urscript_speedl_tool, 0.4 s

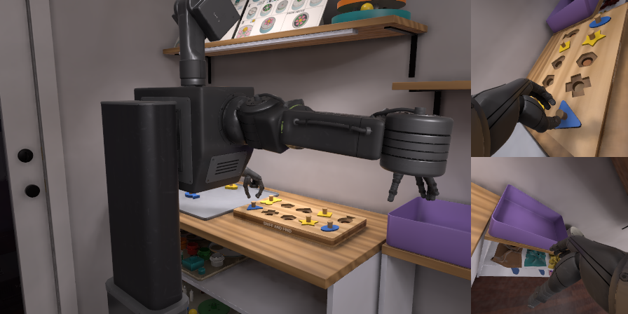R 426 262 883, 0 100 0, 97 0 24, 81, tips 13 -10 103, 18 89 104, 3 90 105, -11 90 102, -24 88 86. L 64 395 1366, 0 100 0, -97 0 -23, 20, tips 13 -23 104, 20 -56 105, 5 -56 105, -9 -33 55, -18 -33 49. Base. Camera 480, 0 18 98, 100 1 0

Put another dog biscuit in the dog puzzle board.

speedl(in_tool([0.000, 0.000, 0.000, 0.00, 0.00, 0.00]), a=5) # right
rq_move(0) # right
set_thumb([0.000, 0.000, 0.000]) # right
set_index([0.000, 0.000, 0.000]) # right
set_middle([0.000, 0.000, 0.000]) # right
set_ring([0.000, 0.000, 0.000]) # right
set_little([0.000, 0.000, 0.000]) # right
speedl(in_tool([0.000, 0.000, -0.005, 0.00, 0.00, 0.00]), a=5) # left
rq_move(192) # left
set_thumb([0.000, 0.000, 0.000]) # left
set_index([0.000, 0.000, 0.000]) # left
set_middle([0.000, 0.000, 0.000]) # left
set_ring([0.000, 0.000, 0.000]) # left
set_little([0.000, 0.000, 0.000]) # left
set_base([0.000, 0.000, 0.000])
